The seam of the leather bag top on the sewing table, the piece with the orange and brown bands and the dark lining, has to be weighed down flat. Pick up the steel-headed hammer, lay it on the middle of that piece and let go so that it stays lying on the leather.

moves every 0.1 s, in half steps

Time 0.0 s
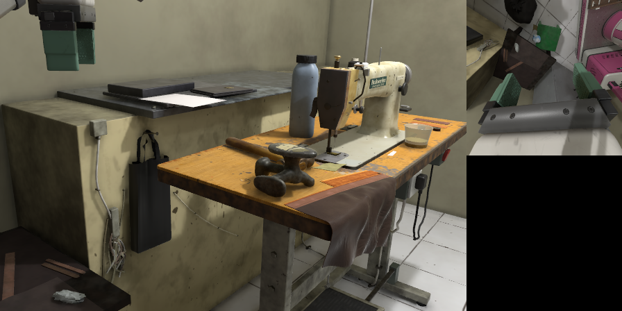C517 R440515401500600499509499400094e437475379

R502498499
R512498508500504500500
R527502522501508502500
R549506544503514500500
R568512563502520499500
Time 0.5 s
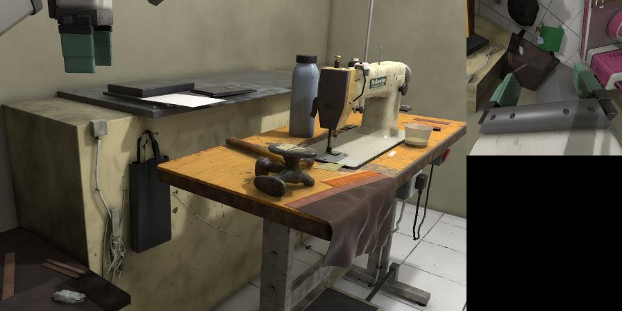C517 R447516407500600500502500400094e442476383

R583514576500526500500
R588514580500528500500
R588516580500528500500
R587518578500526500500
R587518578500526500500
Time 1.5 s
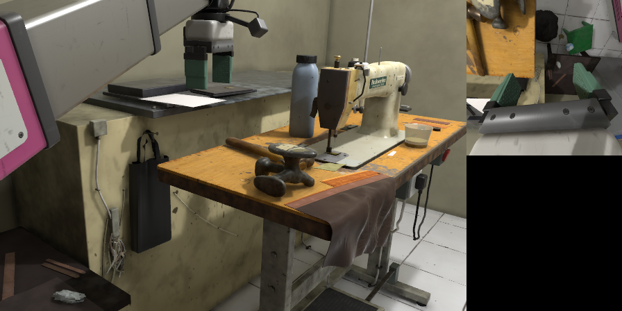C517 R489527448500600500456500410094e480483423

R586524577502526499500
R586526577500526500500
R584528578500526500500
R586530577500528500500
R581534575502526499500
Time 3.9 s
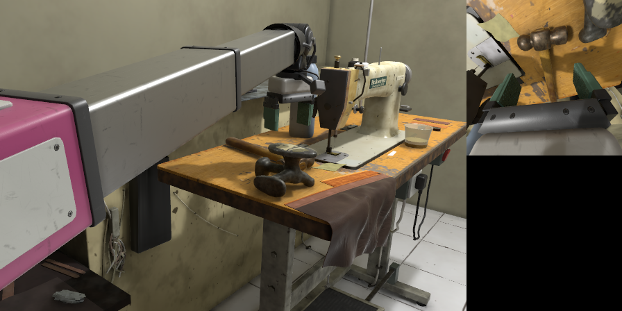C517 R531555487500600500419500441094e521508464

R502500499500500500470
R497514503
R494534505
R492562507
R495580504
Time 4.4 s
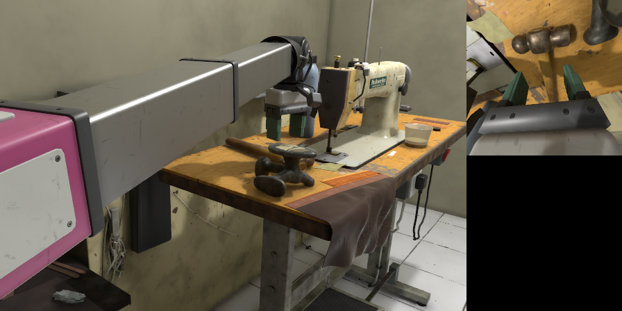C517 R530564489500600500419500441064e520514465

R497580503
R500562500
R502542499
R502524499
R502510499
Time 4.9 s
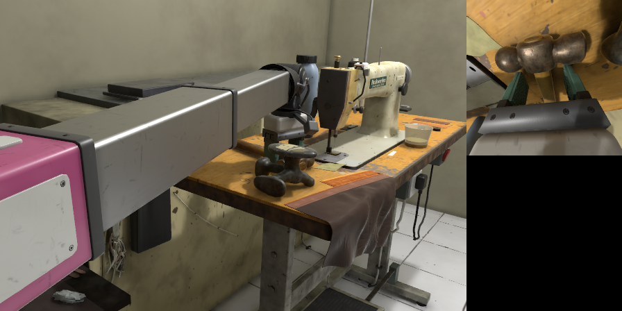C517 R529577489500600500419500441064e520528466

hold
hold
hold
R499496498500500500460
R499498498500500500460
R502498499500500500460
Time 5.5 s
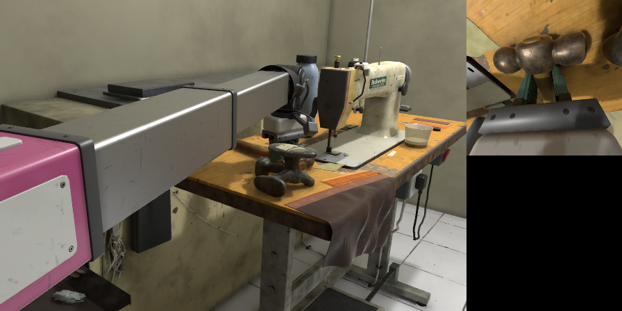C517 R529578489500600500419500441025e520528466

R502498499500500500471
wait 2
R502486499500498500500
R502468499500494500500
R503442495500484500500
R508424491500472500500
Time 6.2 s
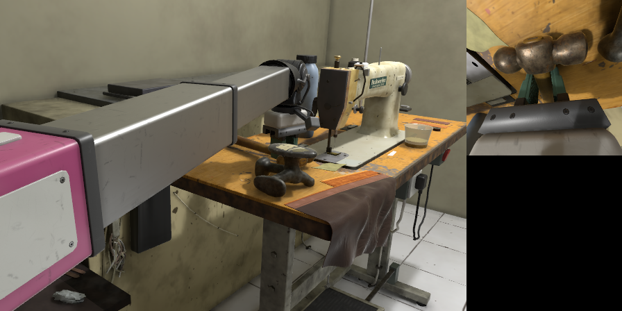C517 R529573489500600500422500437025e520524466

R514414485500462500500
R520418477499460498500
R526426472500460497500
R531438465500460500500
R537450463500460500500
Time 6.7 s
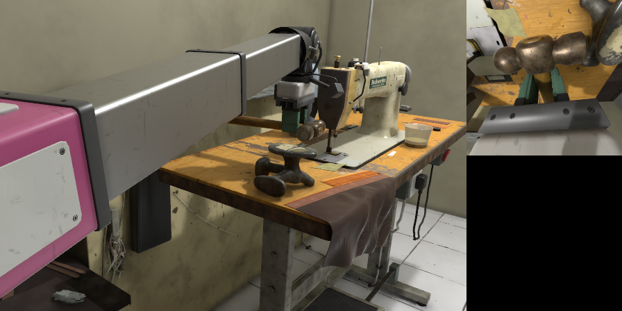C517 R535556483500600500448500415025e525508460

R543458458500460500500
R544470453499460498500
R546482452499460498500
R549490449500460497500
R550492448502460499500
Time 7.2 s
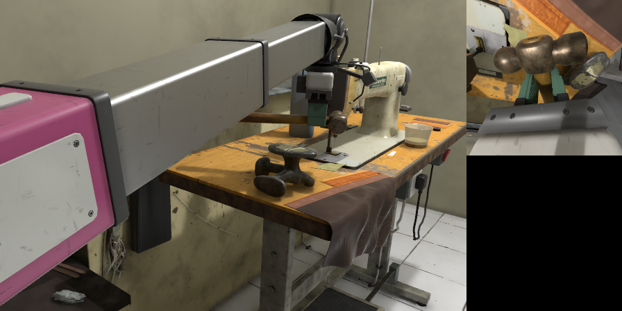C517 R546550472500600500480500402025e534504450

R549492449500460500500
R549494452499460498500
R547494454499460498500
R543494455499460498500
R541494456500460500500
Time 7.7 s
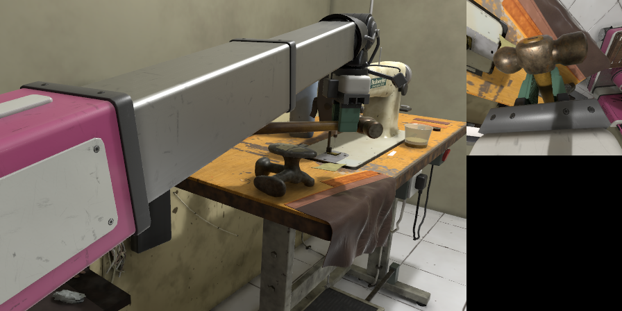C517 R557550461500600500516500401025e545504439

R535494461502460499500
R532494467502460499500
R524492473500460497500
R518496481499460498500
R512500487500460500500
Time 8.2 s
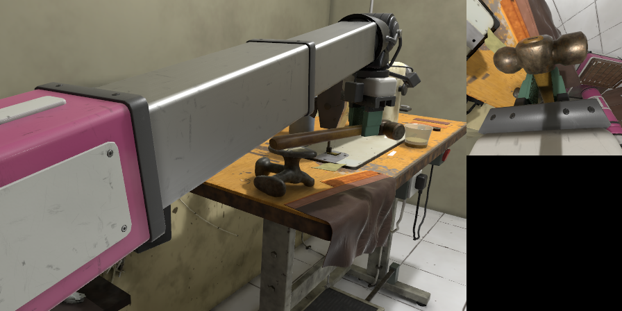C517 R564550453500600500549500413025e551504433

R509512492500460500500
R503526495502460499500
R502550499502466499500
R500572500502478499500
R500574500500490500500
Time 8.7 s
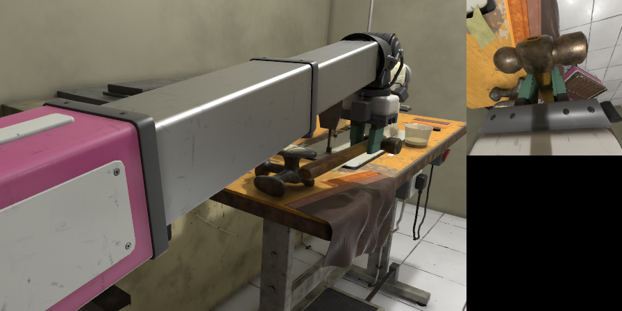C517 R565561453500600500573500431025e552514432

R500558497
R500532497
R502510499502500499500
hold
hold
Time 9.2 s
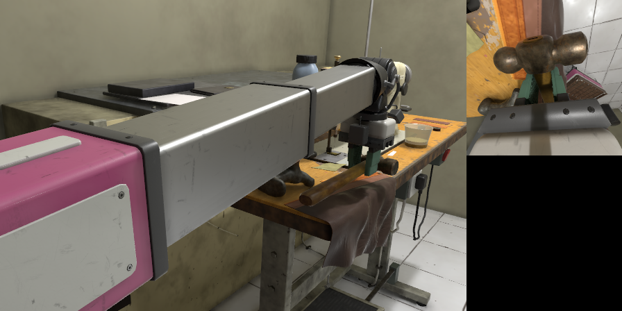C517 R565570453500600500574500433025e552522432

hold
R499508498
R498520501
R497528503
R498524501
R500518500
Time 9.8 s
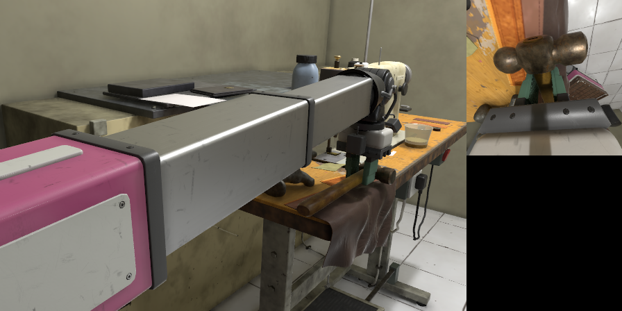C517 R565576453500600500574500432025e551527432

R502508499
R502500499
hold
hold
R502494499
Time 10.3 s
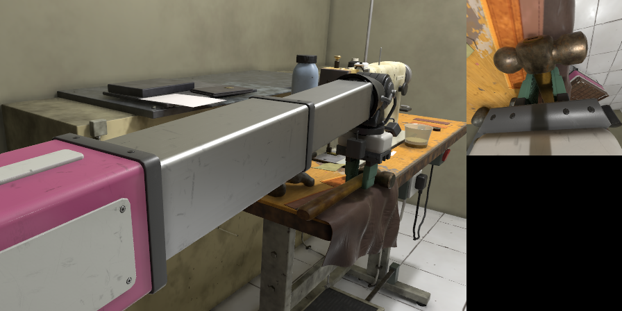C517 R565578453500600500574500433025e551528432

hold
hold
hold
hold
R499498498500500500540
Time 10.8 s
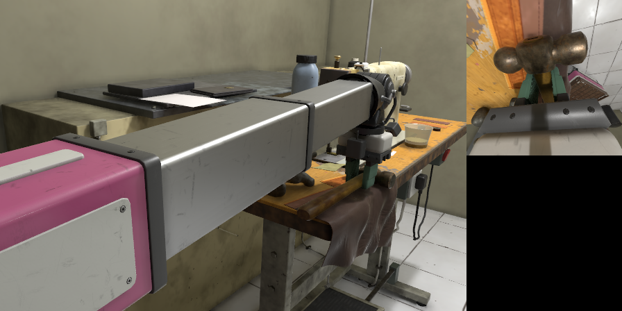C517 R565578453500600500574500433025e551528432

R499498498500500500540
R502496499500500500540
R502496499500500500531
hold
hold
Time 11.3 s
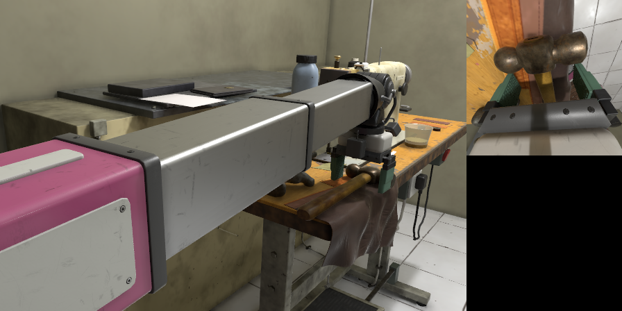C517 R565578453500600500574500433094e551528432

R502490499
R500474497
R500446497
R499416498
R500394500
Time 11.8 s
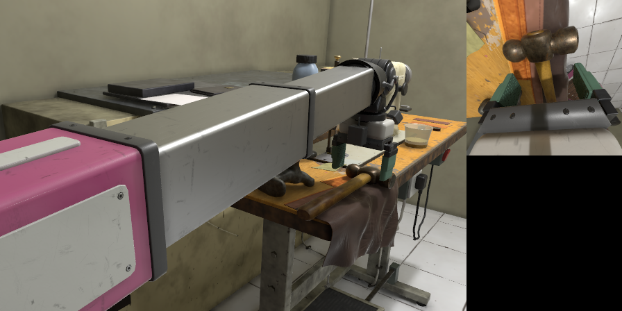C517 R565568453500600500574500433094e551520432

R502386499
R500398497
R500424497
R499456498
R502478499
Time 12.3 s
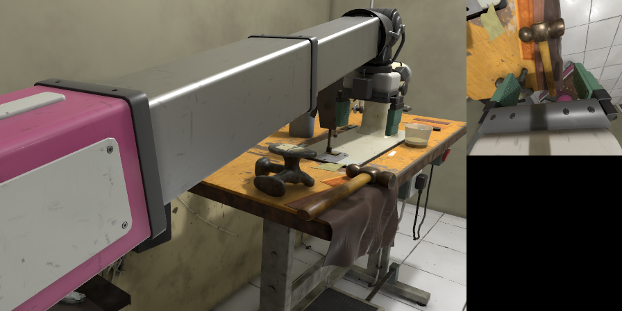C517 R565547453500600500574500433094e551501432

hold
hold
hold
hold
hold
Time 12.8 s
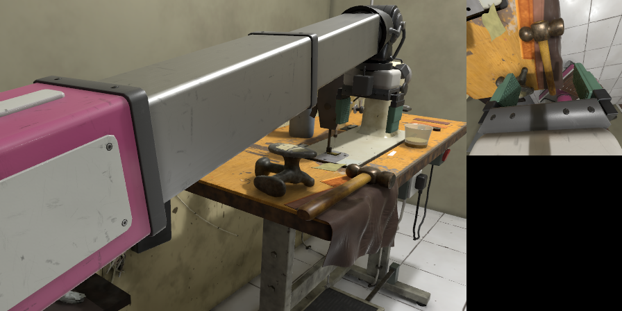C517 R565547453500600500574500433094e551501432

hold
hold
hold
hold
hold
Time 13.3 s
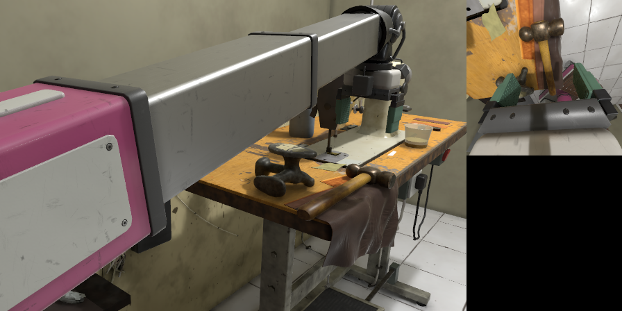C517 R565547453500600500574500433094e551501432

done
